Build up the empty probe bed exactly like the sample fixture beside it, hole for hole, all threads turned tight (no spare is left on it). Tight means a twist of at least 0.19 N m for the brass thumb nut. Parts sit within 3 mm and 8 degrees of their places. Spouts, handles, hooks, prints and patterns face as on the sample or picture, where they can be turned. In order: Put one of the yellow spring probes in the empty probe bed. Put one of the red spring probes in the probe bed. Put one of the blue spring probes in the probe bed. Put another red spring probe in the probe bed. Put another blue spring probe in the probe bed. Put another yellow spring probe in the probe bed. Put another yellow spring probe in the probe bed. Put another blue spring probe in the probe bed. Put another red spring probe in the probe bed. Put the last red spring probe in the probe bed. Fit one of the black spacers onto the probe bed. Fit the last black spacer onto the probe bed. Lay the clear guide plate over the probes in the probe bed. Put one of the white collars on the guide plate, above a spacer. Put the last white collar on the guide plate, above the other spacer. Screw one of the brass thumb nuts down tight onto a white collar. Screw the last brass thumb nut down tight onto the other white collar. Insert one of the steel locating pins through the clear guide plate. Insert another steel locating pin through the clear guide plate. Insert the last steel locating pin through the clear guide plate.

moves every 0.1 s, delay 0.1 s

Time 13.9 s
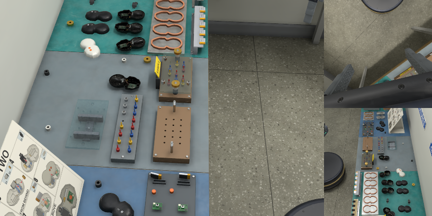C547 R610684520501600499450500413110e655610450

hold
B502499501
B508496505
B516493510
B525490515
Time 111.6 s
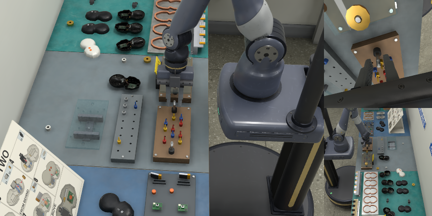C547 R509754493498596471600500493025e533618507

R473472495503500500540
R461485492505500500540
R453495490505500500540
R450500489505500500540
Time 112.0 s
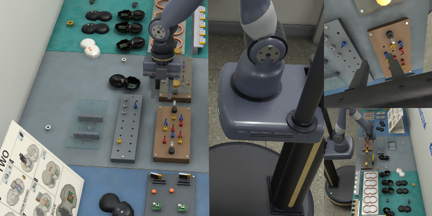C547 R496744491498597477600500493044e542614504

R450500490506500500540
R450500490506500500540
R451500490506500500540
R452500490506500500534
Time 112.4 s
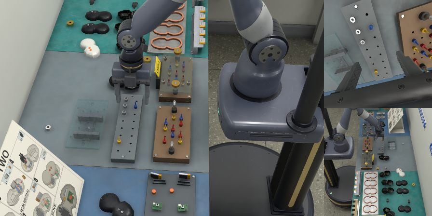C547 R474745486499599486600500493080e530620500

R452500490506500500500
R453500491506500500500
R455501492505500500500
R462506493504500501500
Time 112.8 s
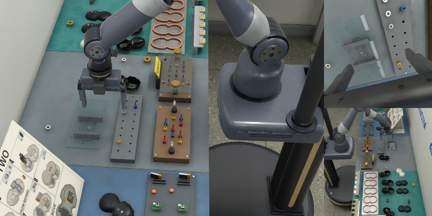C547 R453745482500600495600499493110e517629495

R469513494504500501500
R481519496
R491523499
R498521500
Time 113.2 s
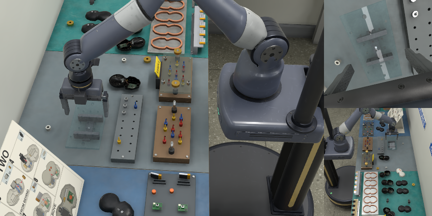C547 R441752480500600500600500493110e507638491

R501516501
R501510501
R501506501
hold
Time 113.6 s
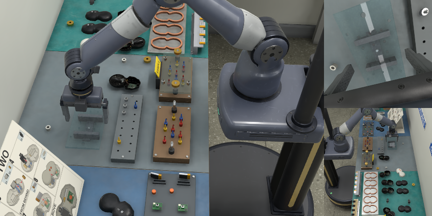C547 R441758480500600500600500493110e504643490

hold
R501499500
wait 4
R502499501
hold
hold
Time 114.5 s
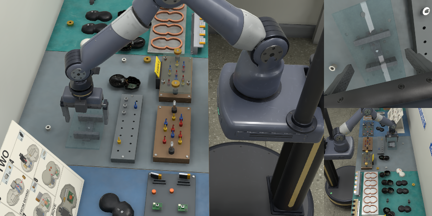C547 R441759480500600500600500493110e503643490

hold
R501502503
R500506505
R500510505
R501510503
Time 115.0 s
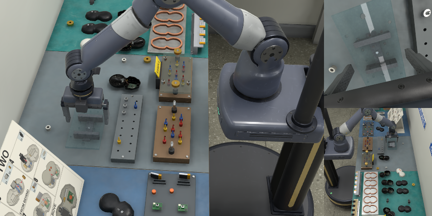C547 R441760481500600500600500493110e503644491

R501509501
R501508500
hold
hold
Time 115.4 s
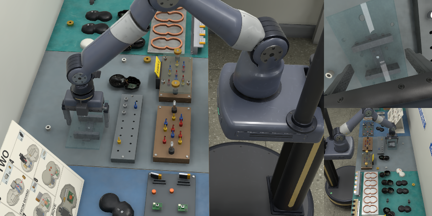C547 R441765481500600499600500493110e501646491

R501499501501500500460
R501499501501500500460
R501499500500500500460
R501499500499500500490
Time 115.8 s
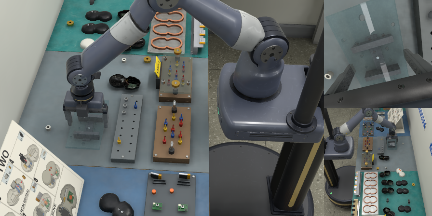C547 R441765481500600500600500493103e501647490

R501498501500500500490
R501495501500500500490
R501490500
R503481500
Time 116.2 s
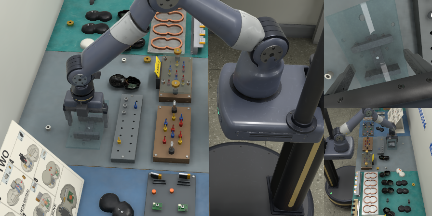C547 R441765481500600500600500493103e501646490

R508472500
R523469498
R539474496
R550484495
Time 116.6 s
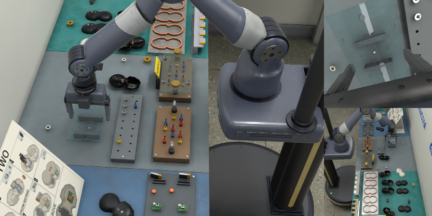C547 R445755481500600500600500493103e507638491

R554494495
R556499495
R556499494
R555499494
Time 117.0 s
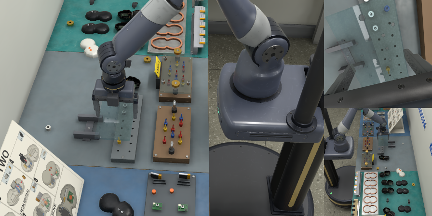C547 R468751478499600500600501493103e521627490

R553499495
R549499496
R544499496
R537499496
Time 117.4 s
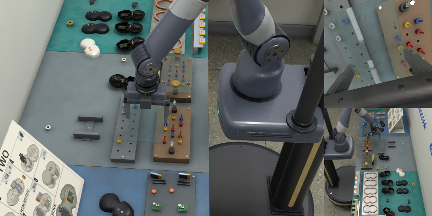C547 R488751476500600500600500493103e532619489

R532499497
R525499498
R519499499
R513499499
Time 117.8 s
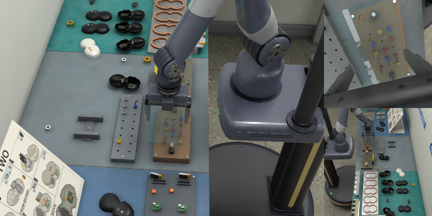C547 R504751474500600500600500493103e540616488

R508499500
R504499500
hold
hold
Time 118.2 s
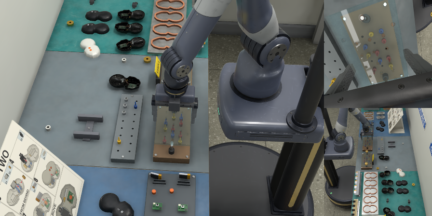C547 R508751473500600500600500493103e542615488

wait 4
R500500501
hold
R500499501
hold
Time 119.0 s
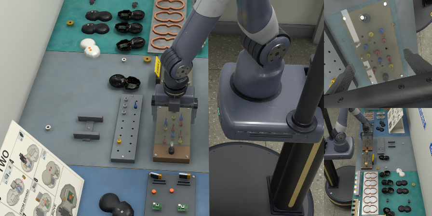C547 R508751473500600500600500493103e541616488

hold
R500501501
R499503502
R499505502
R500506501
